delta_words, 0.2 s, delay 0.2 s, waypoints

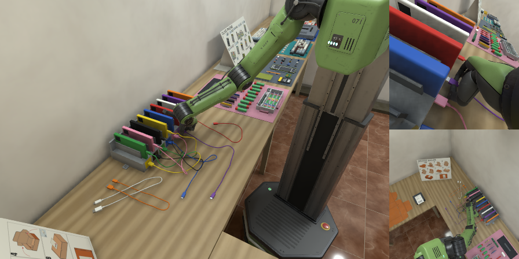R -68 774 930, -21 98 3, 44 7 90, 3, tips 19 34 106, 18 58 107, 7 45 63, -10 43 56. Base. Camera 789, -2 63 78, 100 2 0

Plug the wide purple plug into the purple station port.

R left 2 down 4 away 3 tipaway 0 close 3t501508497i501492496m500500500r500500500 B500500500
